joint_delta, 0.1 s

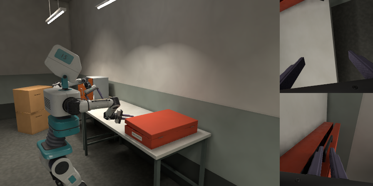R joints 89 6 -126 85 -164 88 40, 667 -97 932, 93 -29 -21, 18 -12 98, 18. L joints 108 72 -89 116 -85 77 -48, 480 277 1060, 41 -22 -89, -91 2 -42, 126. Torso joints 355. Base. Camera -379 -1441 1512, 64 75 -19, 76 -65 1

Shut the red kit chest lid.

R491493494486495499500499
